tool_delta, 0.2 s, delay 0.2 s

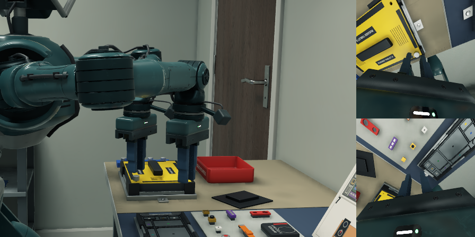R 26 274 1082, 0 100 -1, -45 -1 -89, 23. L -90 293 1232, 1 100 1, -47 2 -88, 23. Base. Camera 371, 0 14 99, 100 -3 0

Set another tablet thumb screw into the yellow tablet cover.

R474488500500500488500 L468432479500500481500
